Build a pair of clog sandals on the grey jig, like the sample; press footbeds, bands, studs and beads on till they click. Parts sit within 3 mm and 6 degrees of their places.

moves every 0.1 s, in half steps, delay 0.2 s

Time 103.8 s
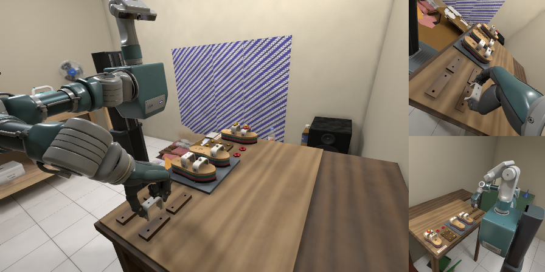C523 R465574342500600500556500583043t515518624i524577625m506577625r490540558l479539553e379524350

R554456618
R554466621
R554476624r500501499l500501499
R556486625
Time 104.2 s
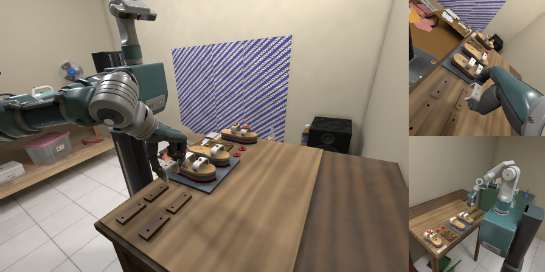C523 R474565361500600500556500583043t515518624i524577625m506577625r490541557l479540552e383524348

R557494627
R557504627
R556516622
R546532606e579478494
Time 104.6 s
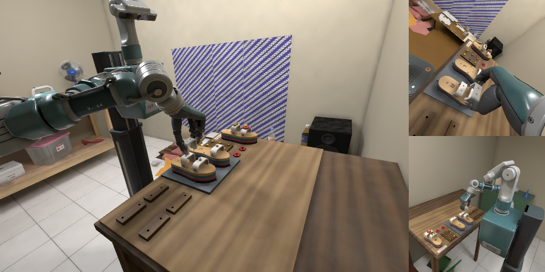C523 R485561387500600500556500583043t515518624i524577625m506577625r490542556l478541551e398527345

R536542582e561474499
R522542550500502497500e533492500
R508540527e513512501
R500524508
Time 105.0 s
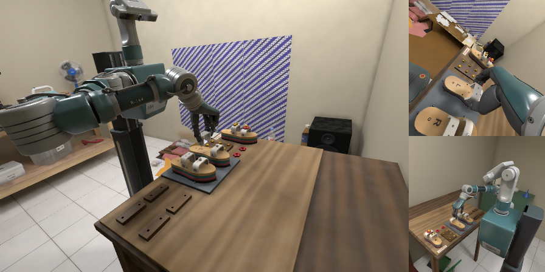C523 R496568409499600500556501583043t515518624i524577625m506577625r490542556l478541551e418526344

R500508503
hold
hold
R496502504499502501500
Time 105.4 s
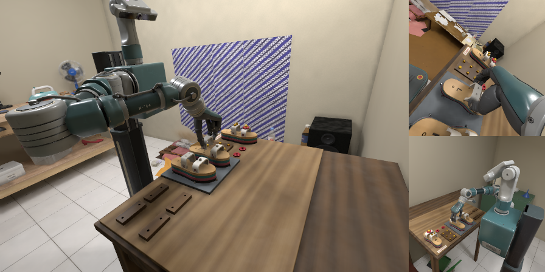C523 R496572411500600500556500583043t515518624i524577625m506577625r490542556l478541551e418527344

R492506506499504501500
R493508505
R497506503
R500506503
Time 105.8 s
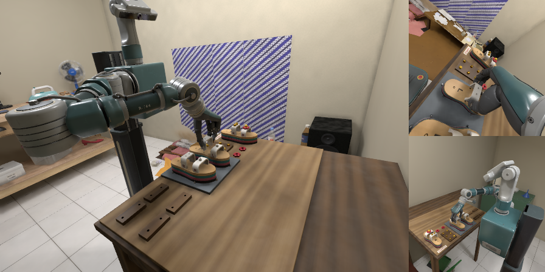C523 R496573411500600499558501582043t515518624i524577625m506577625r490542556l478541551e418528344

R499506504
R497510503
R497510503
R499508501
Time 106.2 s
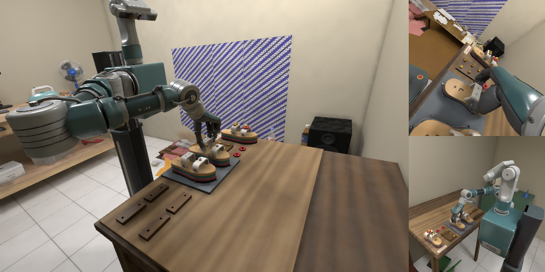C523 R496575412500600499558501582043t515518624i524577625m506577625r490542556l478541551e418528344

hold
R500500503
hold
Rt501509499i499495500m500495499r500501500l500501500
R500500503t500503500i500498500m500498500l500501500
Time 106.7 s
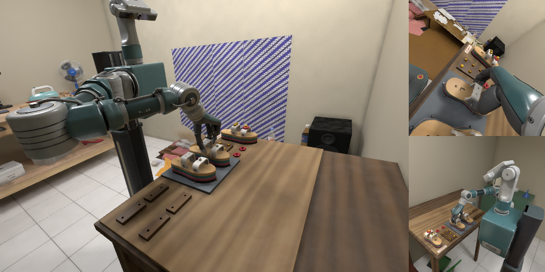C523 R495576411499600499558501582043t515518624i524577625m506577625r490542556l478541551e417529344

Rt500499500i500501500m500501500r500499500l500499500
R500502503t500499500m500502500r500499500l500499500
R499500501t500499500i500502500m500502500
R499490501t500498500i500503500m500503500
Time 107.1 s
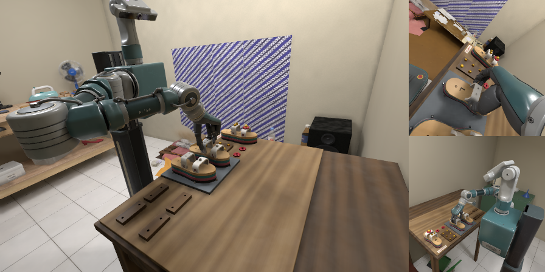C523 R496576412500600499558501582046t515516624i524577625m506578625r490542556l478541551e418529344

R497476503t500494500i500505500m500505500r500500501l501500501
R499466504m500504500r500498503l501498503
R499464504t500504500i500496500m500496500r500499510l501498508
R500474503t500512500i500489500m500489500
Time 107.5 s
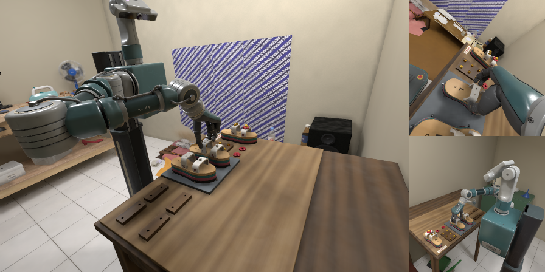C523 R495573411500600499558501582054t515513624i524582625m506582625r490541557l478541552e417528344

Rt500513500i500488500m500488500
Rt500511500i500488500m500488500
R499498501t500504500i500498500m500495500
Rt501509498i499494499m500495498r500500499l500500499
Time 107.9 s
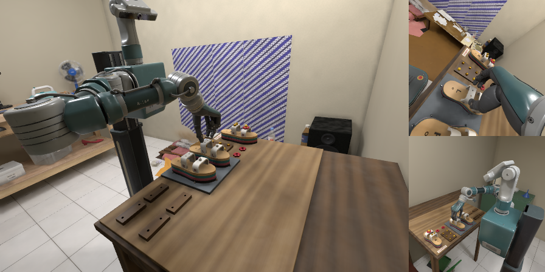C523 R496569411500600499558501582033t515523624i524571626m506571625r490540566l479539559e418527344

Rt500501500i500497500m500497500r500499500l501500500
R499500504t500503500i500495500m500496500
Rt500504499i500497499m500498499
R499502504501500499500t502522493i498489497m499490496r500500498l500501498
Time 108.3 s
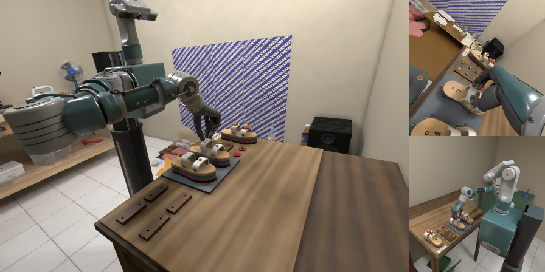C523 R495569411500600499558501582021t515529624i524564625m506564625r490540566l479539559e418526344

R497504503t500501500i500499500m500499500r500501500l499500500
R499512501t501509497i499495499m500495499r500501498l500500499
R500520503t499489504i501505502m501504503r500500501l500500501
R500526503i501504501
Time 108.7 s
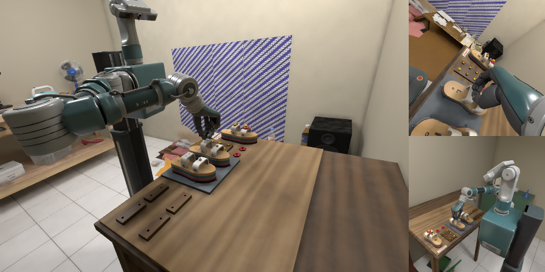C523 R495570411500600500558500582005t516539622i523559624m506559624r490540565l478539559e417527344

R497526503
R499530501t499491502i501507502m500504501
R499532501t499489503i501508503m500505502
R499534501t499487503i501509503
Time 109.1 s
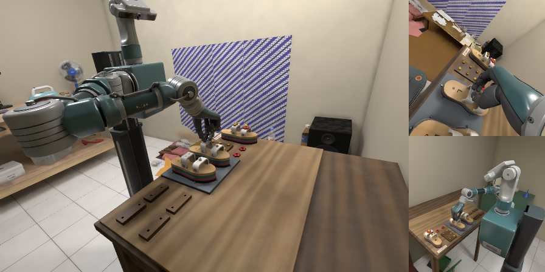C523 R496571412501600500558499582005t516539622i523558624m506560624r490540566l478539559e417528344

Rt499486504i502510503m500505502
Rt499485504i502512503m500506502
Rt499483504i502513503
R497532500t498479504i502517503m500509502
R497518500t498476504i502518503m500509502
R497506500t498474504i502519504m500509503
R497496500t499475503i502516503m500507502
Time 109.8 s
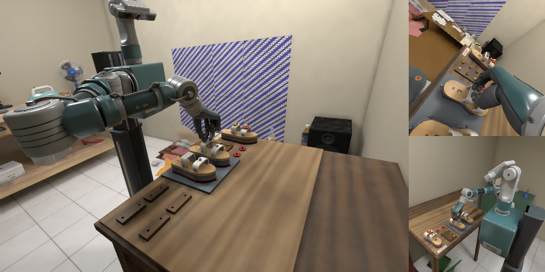C523 R496571412501600500558499582007t516538622i523559624m506562624r490540566l478539559e417528344

R496488499t499478502i500496499m500499500
R497482500t499492500i499490498m500495498
R499476504t500511499i499490498
R500484506t501515498m500497499e499484499
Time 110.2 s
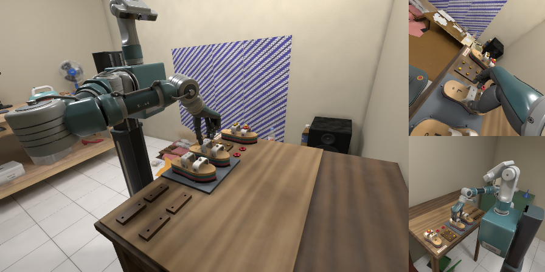C523 R495570411500600500558500582044t514514626i525575627m506571627r490540566l478539559e417528344

Rt501513499e496490499
hold
hold
R497500503
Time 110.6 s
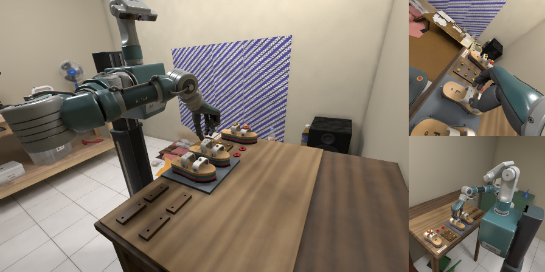C523 R495567411500600500558500582025t515526624i524566625m506566625r490540566l478539559e417525343

Rt499496501i499506502m500496498
Rt499484502i497519503m499485486
Rt499470501i495531501m499478467
Rt500466498i493531497m500483461
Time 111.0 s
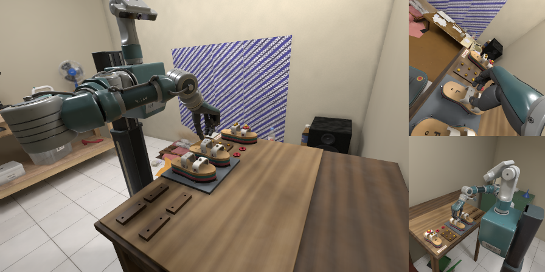C523 R495567411500600500558500582029t515523626i523574627m506559620r490540566l478539559e417525343

Rt501476496i494520495m501494470
Rm501499485
hold
Rm500501496
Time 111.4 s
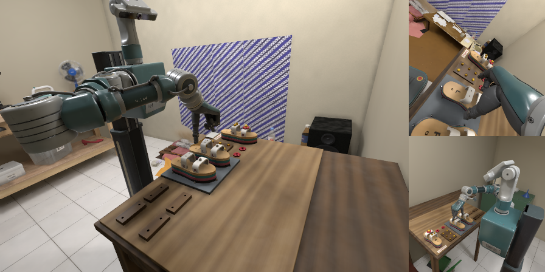C523 R495567411500600500558500582068t515490623i516602625m506543579r490540566l478539559e417525343

Rt500499500
hold
Rm500500499
hold
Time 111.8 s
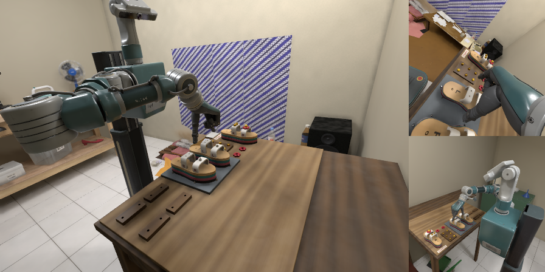C523 R495567411500600500558500582070t515488623i515601625m506543575r490540566l478539559e417525343

R503498506500498500500t500504501i500496500
R508492512500492500500t500510501i500491500
R518490522500482500500t500512501i500491500
R530500533501470499500t500511500i500494498
R543514545501458499500t500511494i500492490
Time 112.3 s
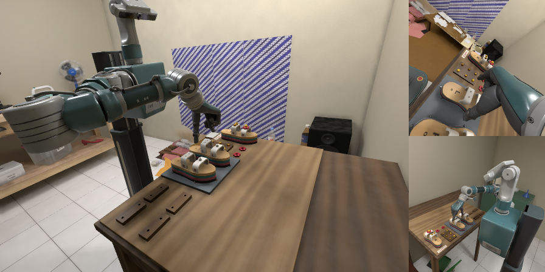C523 R496566413500600500555500584058t515495624i515593627m506543574r490540566l478539559e421525344

R552530556501448499500t500512487i500489482
R559542563504442498500t501511483i501490484
R560554564504440498500t501509488i501491492
R556560560503444500500t501512494i501490498e605536554
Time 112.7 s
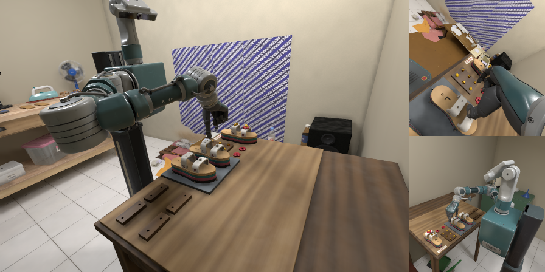C523 R504569420501600501531499595038t516509619i516581616m506543574r490540566l478539559e435529347

R544564552503452500500t500510498i501489500
R533558538503464500500t501510499i501495500
R518548522501480499500t500503500
R509532511499492499500t500502498i501493497m500500498r500500498l500500499
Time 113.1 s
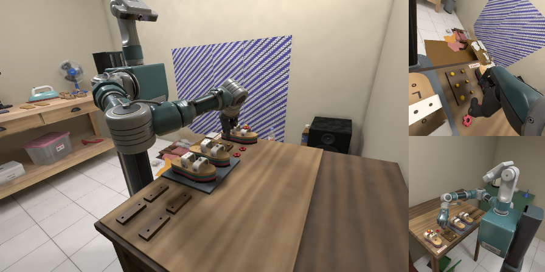C523 R516581432499600504492496600018t517523607i517569608m506543574r490540566l478539559e457537357

R502516504t500495500i500498500m500501500r500501500l500500501
R500504503500500500500t501501500m500500501
Rt501505499i501496499m500501500r499500500l501500500
Rt500500501i500501500m500500501r500499500l501500500
